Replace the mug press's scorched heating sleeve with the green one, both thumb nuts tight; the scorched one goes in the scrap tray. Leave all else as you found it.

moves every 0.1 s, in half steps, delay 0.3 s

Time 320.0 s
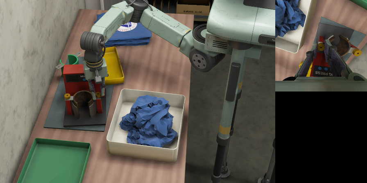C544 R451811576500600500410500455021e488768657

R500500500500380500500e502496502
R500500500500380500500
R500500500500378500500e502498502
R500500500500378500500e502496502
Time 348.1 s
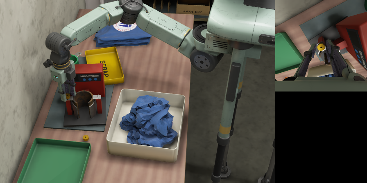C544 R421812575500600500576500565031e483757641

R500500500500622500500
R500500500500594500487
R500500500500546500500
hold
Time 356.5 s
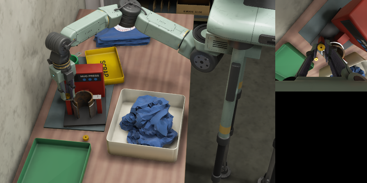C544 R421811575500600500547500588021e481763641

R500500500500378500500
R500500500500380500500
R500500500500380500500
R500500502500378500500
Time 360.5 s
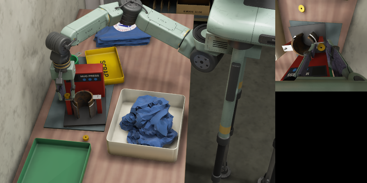C544 R421811575500600500404500528031e483758641

R500498500500622500500e498502500
R500500498500622500500
R500502498500618500500e502494498
R500500500500618500500e498506500
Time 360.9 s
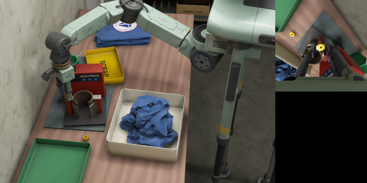C544 R421811575500600500461500592031e483757641

R500500500500618500500
R498500502500620500500e502494500
R500498500500618500500e498506502
R500500500500620500500
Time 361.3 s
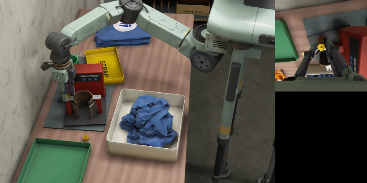C544 R421811575500600500555500584031e483757640

R500502500500620500500e502496500
R500498500500620500500e500502500
R500500500500612500487
R498502500500570500500
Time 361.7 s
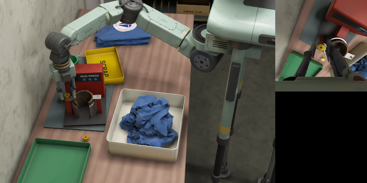C544 R421811575500600500599500511031e483757640

R500498500500524500500
R500500500500504500500
R500500500500492500500
R500500500500450500500
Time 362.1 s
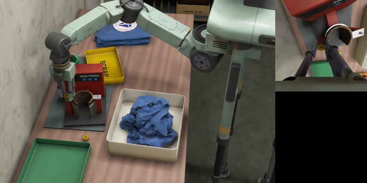C544 R421811575500600500595500469021e483756640

R500500500500406500496
R500500500500384500500
R500500500500382500500
R500500500500380500500e490530505
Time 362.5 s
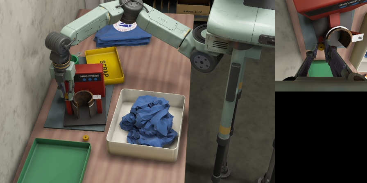C544 R421811575500600500599500514021e483758641

R500500500500380500500
R500500500500380500500
R500500500500382502500
R500500500500380502500
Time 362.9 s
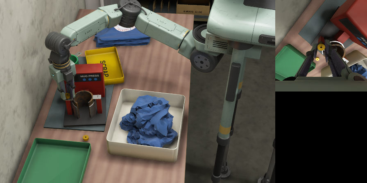C544 R421811575500600500561500579021e481764641

R500500502500382500500
R500500500500380500500
R500500500500380500500
R500500500500380500500
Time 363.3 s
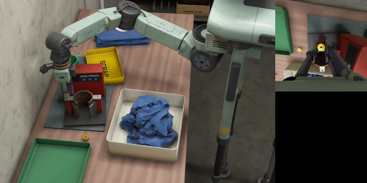C544 R421811575500600500467500595021e480767642

R500500500500382500500e500500500
R500500500500382500500e502488498
R500498500500382500500
R500498500500382500500
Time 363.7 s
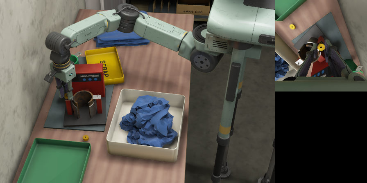C544 R421811575500600500406500535021e479769642

R500500500500382500500
R500500500500380500500e502492500
R500500500500380500500
R500498500500380500500
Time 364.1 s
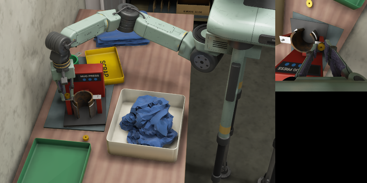C544 R421811575500600500408500460021e479769642

R500500500500382500500
R500500500500380500500e500498500
R500498500500380500500e504484500
R500496500500382500500
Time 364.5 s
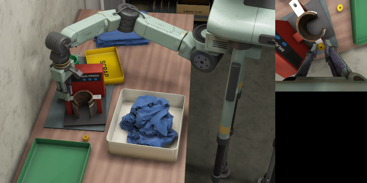C544 R421811575500600500484500401021e479770642

R500496500500388500500
R500498500500428500500
R500500500500474500500
hold
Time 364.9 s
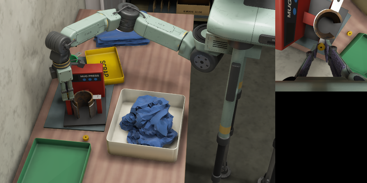C544 R421810575500600500555500416021e479769642

hold
R500488500500500500490
R500478498
R501474488500510500500
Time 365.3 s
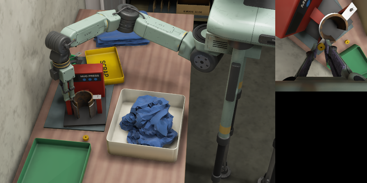C544 R421810575500600500564500423021e479769641

R501480478500522500500
R500492468500540500500
R502506464500560500500
R502516462500574500500
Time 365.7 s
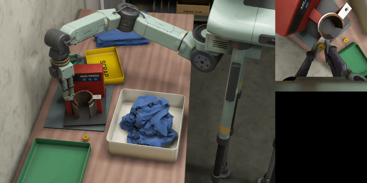C544 R421806573500600500558500419021e479767639

R502522462500586500500
R501528456500588500500
R501534450500588500500
R503546444500592500500
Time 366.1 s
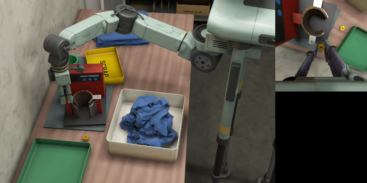C544 R421809565500600500509500400021e477766633

R503554444500590502500
R501562450498592502500
R502562460498588500500
R502560472498582500500
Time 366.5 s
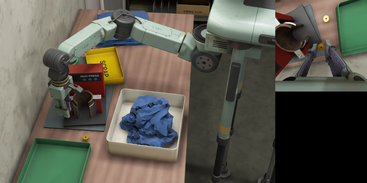C544 R422818553500600501446501416021e474768626

R501554480500570500500
R501544490500550500500
R500538496500532500500
R500526500
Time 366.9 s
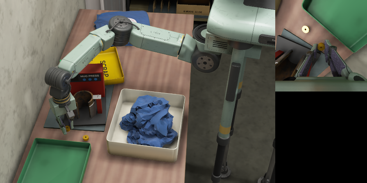C544 R422832546500600500407500464021e473772621

R500516500
R500510500
R500508500500500500500
hold
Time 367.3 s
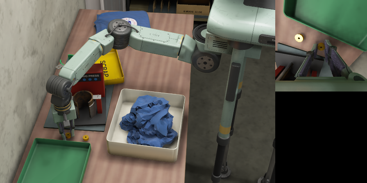C544 R422838546500600500404500474021e472774621

R500500500500500500514
hold
hold
hold
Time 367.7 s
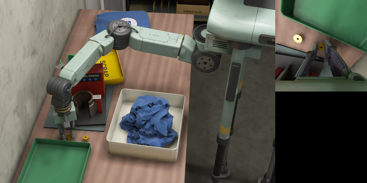C544 R422838546500600500404500474023e472775621

hold
hold
hold
hold
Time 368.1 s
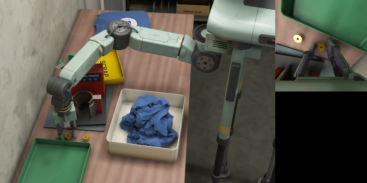C544 R422838546500600500404500474035e472775621

R500488500
R500470500
R502442504500494500500
R505420510500484500500
R507408524500470500500
R512410539500456500493
R521424559500446500500
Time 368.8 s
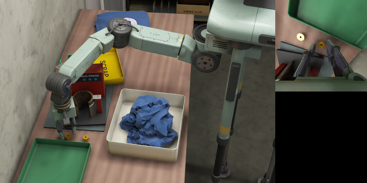C544 R423827547500600500405500468035e473770622

R526440573500440500500
R529458584500436500500
R531476584502436498500
R526486575502436498500
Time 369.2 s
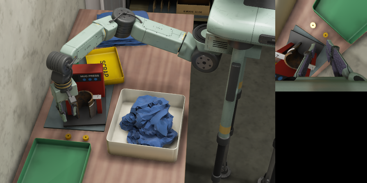C544 R426812556499600500420499440028e478763632

R524490563500436498500
R521496557500436498500
R519502553502438500500
R514514541502448500500
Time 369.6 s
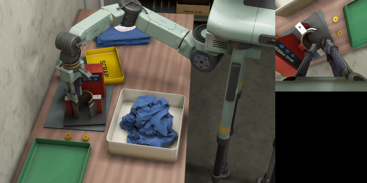C544 R433806574499600499462499408028e484763647

R510524527500462498500
R505524514500476498500
R500514504500488500500
R500504500
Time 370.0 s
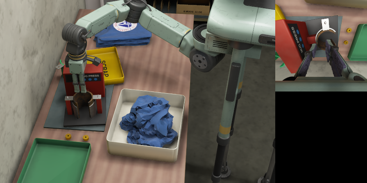C544 R436808583500600500499500400028e487767655

R500502500
hold
hold
hold
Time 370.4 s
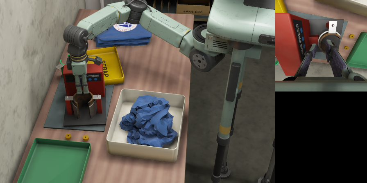C544 R436810584500600500504500400028e487768656

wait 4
R500510500
R500520500
R500524500
R500522500
R500516500
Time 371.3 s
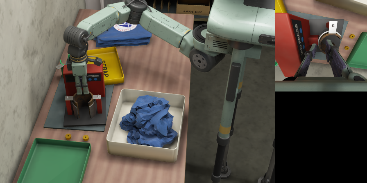C544 R436812584500600500504500400028e487770656

R500512502
R500508500
hold
R500502500
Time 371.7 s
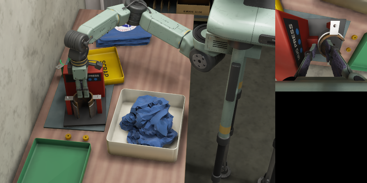C544 R436816584500600500504500400028e487771657

R500500500502500500472
hold
R500500500500500500500
hold
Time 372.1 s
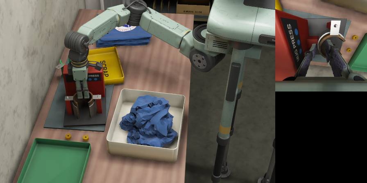C544 R436817584500600500504500400028e487772657

hold
hold
hold
hold
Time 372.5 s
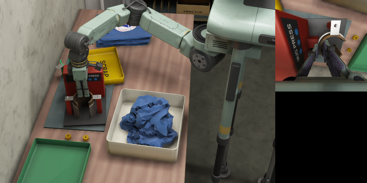C544 R436817584500600500504500400013e487772657

hold
hold
R500490500
R500482500
R500472500
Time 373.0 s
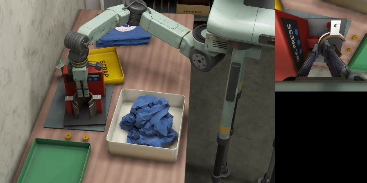C544 R436817584500600500504500400012e487772657

R500468500
R500456500
R500446500
R500440498
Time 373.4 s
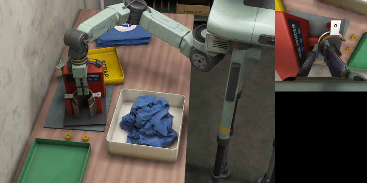C544 R436812584500600500504500400012e487769656

R500440500
R500426504500502500500
R503416512500504500500
R507408524500506500500
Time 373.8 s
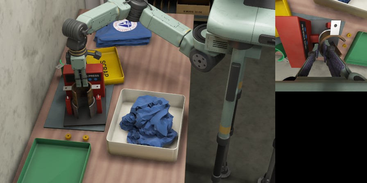C544 R436800584500600500504500400012e488763654

R512412541500510500500
R518428563500514500500
R523446583500516500500
R526472595500516500500
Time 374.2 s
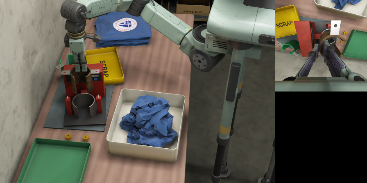C544 R437781589500600500500500400012e491754653

R528492597500514500500
R528506601500516500500e562506565
R528516601500516498500e576490560
R528524599500514498500e575494556
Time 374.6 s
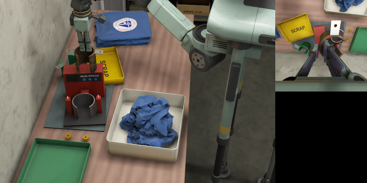C544 R443774608499600500488500401012e502753665

R528528597500514500500e567512552
R526536597500516500500e561526551
R523542591500516500500e559526543
R523552585500516500500e568510536
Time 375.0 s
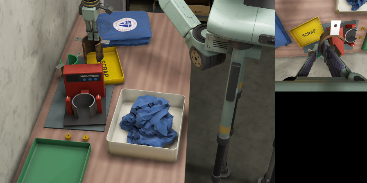C544 R449779630500600500477500403012e517753677

R522560575500514500500e564510530
R518570563500516500500e550524529
R513576547500516500500
R507566526500514500500
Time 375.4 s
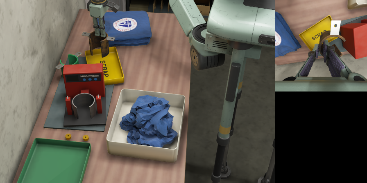C544 R454792650500600500464500407012e531757686

R505558512500512500500
R502540504500508500500
R500526502500504500500
R500512500500502500500
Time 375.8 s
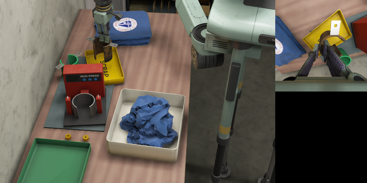C544 R456805655500600500456500410012e537764690

hold
hold
hold
hold
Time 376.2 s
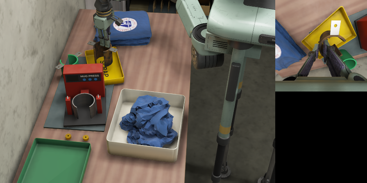C544 R456809655500600500454500411012e537766691

R500512502
R502524502
R502532500
R500528500
R500524500
R500522500
